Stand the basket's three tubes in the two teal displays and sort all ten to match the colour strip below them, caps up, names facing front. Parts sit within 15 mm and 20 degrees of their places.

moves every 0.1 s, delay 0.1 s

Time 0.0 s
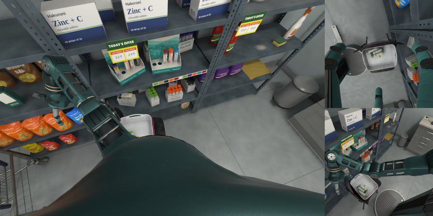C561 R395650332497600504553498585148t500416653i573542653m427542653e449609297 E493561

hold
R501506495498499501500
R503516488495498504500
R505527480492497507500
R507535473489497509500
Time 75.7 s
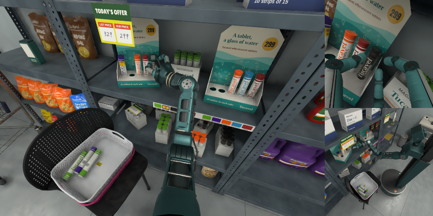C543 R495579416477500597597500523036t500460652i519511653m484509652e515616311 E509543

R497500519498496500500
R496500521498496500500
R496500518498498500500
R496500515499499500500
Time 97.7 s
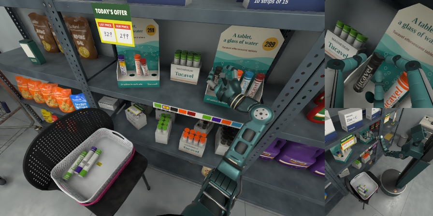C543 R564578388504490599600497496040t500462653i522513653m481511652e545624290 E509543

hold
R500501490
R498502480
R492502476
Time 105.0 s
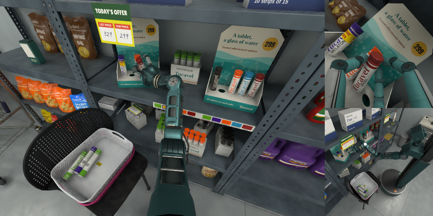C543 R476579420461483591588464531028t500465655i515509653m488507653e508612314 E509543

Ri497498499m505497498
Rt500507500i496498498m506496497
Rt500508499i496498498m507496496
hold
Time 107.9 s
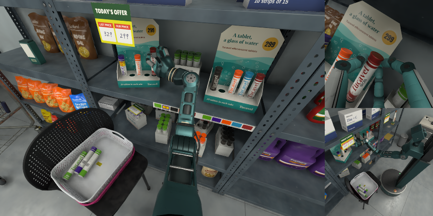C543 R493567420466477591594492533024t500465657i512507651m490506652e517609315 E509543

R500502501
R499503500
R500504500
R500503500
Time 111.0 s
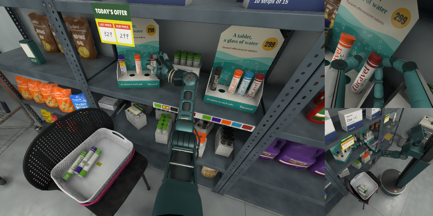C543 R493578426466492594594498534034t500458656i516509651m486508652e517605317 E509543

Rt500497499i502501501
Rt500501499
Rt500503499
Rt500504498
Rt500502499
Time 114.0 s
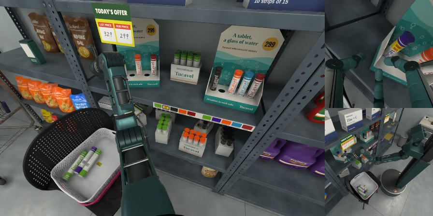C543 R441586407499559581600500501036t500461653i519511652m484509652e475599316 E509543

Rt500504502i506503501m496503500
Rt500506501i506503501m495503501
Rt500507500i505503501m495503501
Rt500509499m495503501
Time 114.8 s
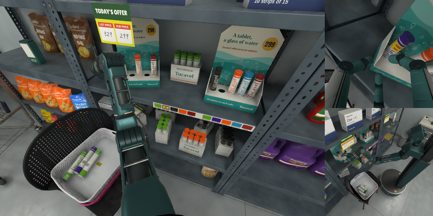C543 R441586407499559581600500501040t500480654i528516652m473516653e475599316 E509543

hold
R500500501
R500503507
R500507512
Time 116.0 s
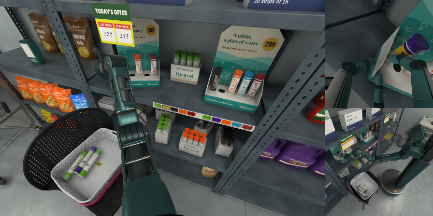C543 R440593417499558581600500501037t500484653i529516652m473516652e476596318 E509543

R500502501m496502502
Rm495503502
Rt500508499i494497500m497501502
Rt500514494m503499501
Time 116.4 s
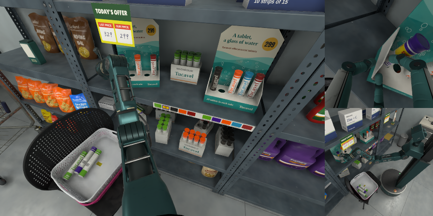C543 R440593417499558581600500501037t500484653i529516652m473516652e476596319 E509543

Rt500515493i495497500m504498501
Rt500514492m504498501
Rt500513493m505497501
Rt500512493i498499500m506497500
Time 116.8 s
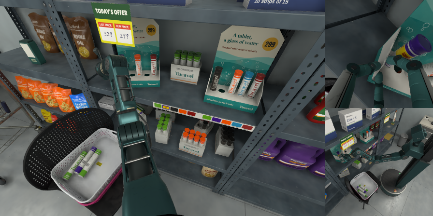C543 R440593417499559581600500501021t500497648i523513653m477513653e476596318 E509543

Rt500512493i497498500m506496499
Ri496498499m505497497
Ri495497499m503499498
Ri494497498m501500498
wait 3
R501500500500503501500
R501500501500506501500
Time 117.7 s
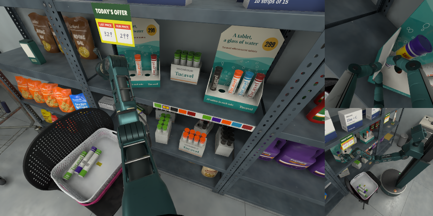C543 R440593417499558581600500501020t500499648i523513653m476514653e476596318 E509543

R500500501500508500500
R500500501499508500500i500500499
R501501501499509500500
R501500502500509501500i501501500
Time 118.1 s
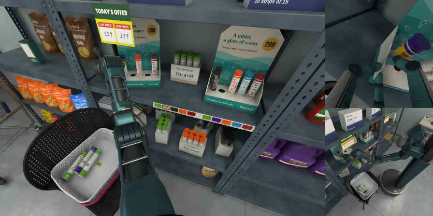C543 R441593417507559580600500491019t500499648i521512652m476514653e473595318 E509543

R501500502500509501500
R502501502500509501500
R502501501500509501500
R502501501500509501500
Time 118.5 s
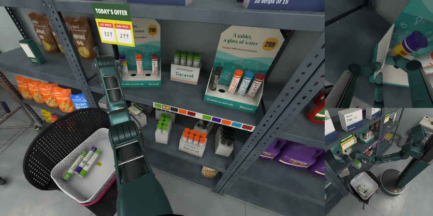C543 R442593418518559579598499478021t500498648i522513652m476514653e470594317 E509543

R503501502500509501500
R504501503500510501500
R504501503499510502500
R503501502499509502500
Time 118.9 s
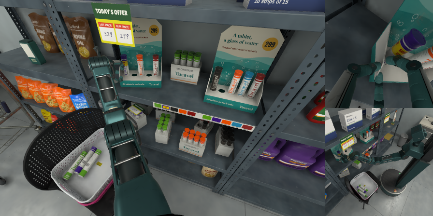C543 R443593419529558576593499465021t500497648i522513652m476514653e467590316 E509543

R503501502500509502500
R503500502500508502500
R502500501500505502500
hold
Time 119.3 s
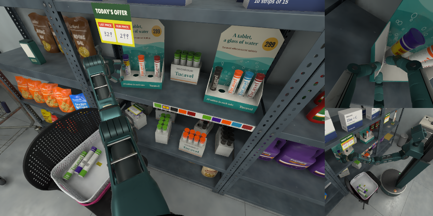C543 R444593420536558573590499456021t500497648i522513652m476514654e465588316 E509543

hold
R506501498
R512501496
R515501495
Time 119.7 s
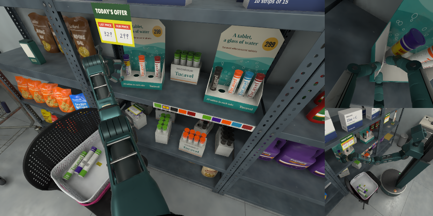C543 R445593420537558573589500455021t500497648i522513652m476514654e466588316 E509543

R514501495
R509501497
hold
hold
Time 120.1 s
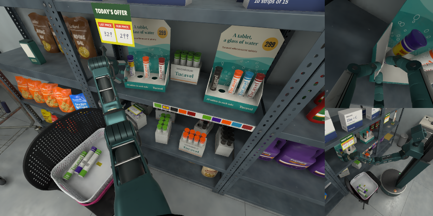C543 R450593418537558572589500455021t500497648i522513652m476514653e468593316 E509543

R509501497
R518501494
R523501493
R524501493
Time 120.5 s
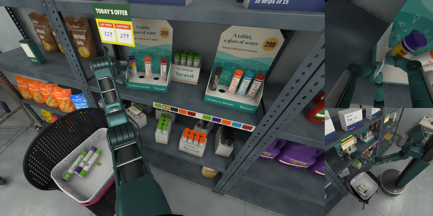C543 R455593416537558572589500455021t500497648i522513652m476514653e471597316 E509543

R523501494
R524501495
R524501495
R524500496
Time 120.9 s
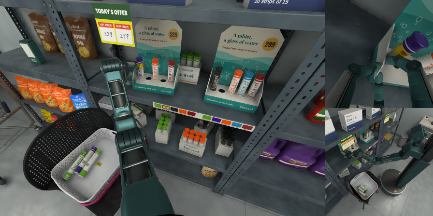C543 R463593414537559572589500455021t500498648i522513652m476514653e475601316 E509543

R524501497500500501500
R524501497
R524500496500500500500
R524500496500500500500
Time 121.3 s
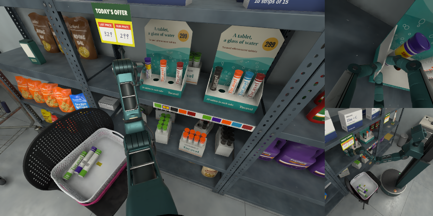C543 R474593412536559572589500455020t500498648i522513652m476514653e482605316 E509543

R524500497
R523500497500500501500
R521500497i499499500
R518500497i498499500
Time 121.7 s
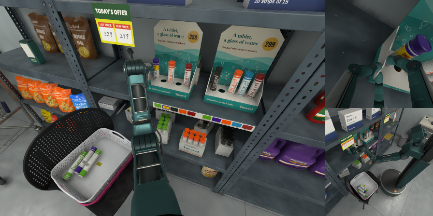C543 R482593410536559572590500456020t500499648i523513652m476514653e487607316 E509543

R511500498t500510494
Ri497498500
R501500500500499500500
Ri496498499
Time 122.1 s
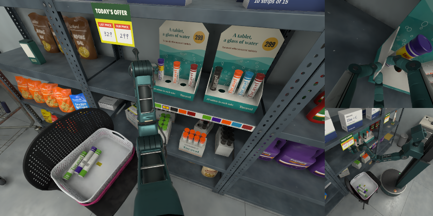C543 R487593409536559572590500456020t500499648i522513653m476514653e490608316 E509543

hold
hold
R504501500500497501500
R508501499500494501500
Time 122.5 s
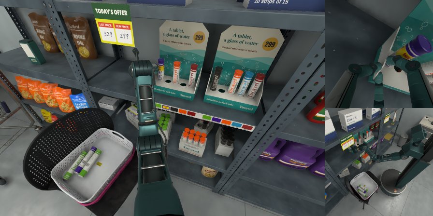C543 R487593409535559573590500456020t500499648i522513653m476514653e490608316 E509543

R512501498500494500500
R513501498500494500500i500500499
R513500498500495500500i499500498
R513500497500496500500
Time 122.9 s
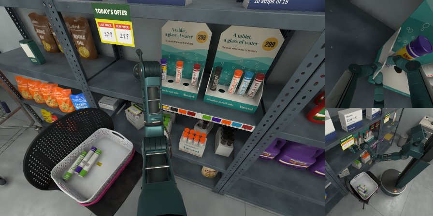C543 R492593409528559576594500465020t500499648i523513653m476514653e496610316 E509543

R513500497500496500500i498499498
R512500498i496498499
R508500499i495497499
hold
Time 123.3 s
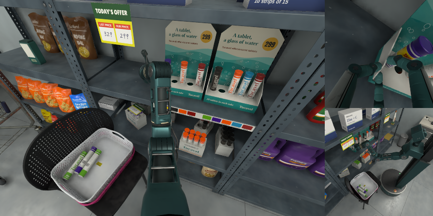C543 R497593407525559577595500469020t500499648i523513652m476514653e500610316 E509543

hold
hold
R500500500500499500500t500493501i506503500m494503500
Rt500494499i505503499
hold
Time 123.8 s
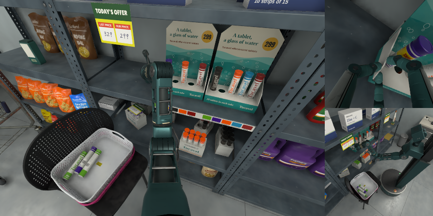C543 R497593407525559577595500469022t500497648i523513652m476514653e500610316 E509543

Rt500491502i504502500m493504501
Ri502501501m492504501
Rt500495503i500500501m492505502
hold
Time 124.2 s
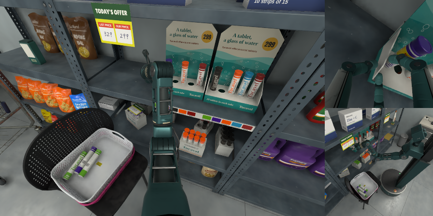C543 R497593407524559577595500470035t500486650i529516652m473515652e500610316 E509543

Rm493504502
Rt500501500m494503502
Rm495503502
Rm496502502
Rm497502502
R500502500
R499498495
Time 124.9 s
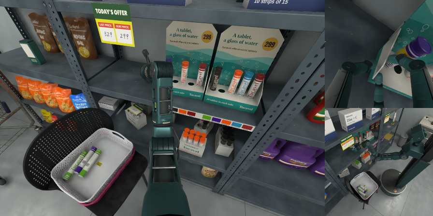C543 R497593407524559577595500470034t500487651i528516652m474515653e500610316 E509543

R497494490501500500500m496502501
R495491484504500499500m496502500
R495489481507500498500t500499501m500500499
R498489480511501496500t500498502i501500500m501499499
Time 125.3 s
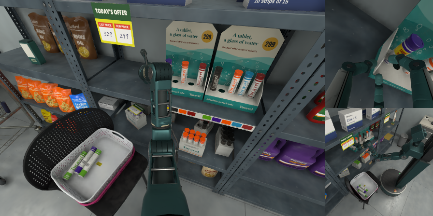C543 R495590402525555579595500470037t500487651i528516652m470517654e499612315 E509543

R504490481515501495500t500498501
R518491486516503494500m501499499
R533492493516505494500t500499500
R540492497516505494500
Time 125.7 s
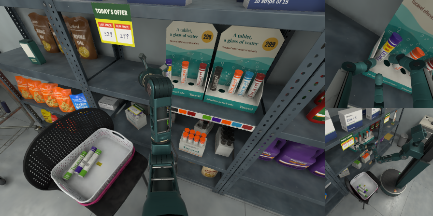C543 R503584395532532589594500466037t500485652i528516653m472516653e501624306 E509543

R541493498516505494500
R540493499515505493500
R536494499514505494500
R528495499511504496500
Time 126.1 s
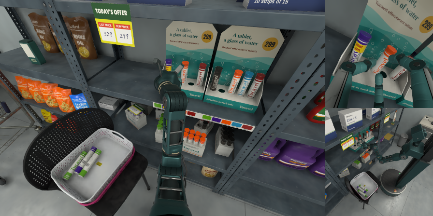C543 R518581395540511591592499460037t500484652i528516653m472516652e507630301 E509543

R520497499508503497500
R510498499
hold
R500500500
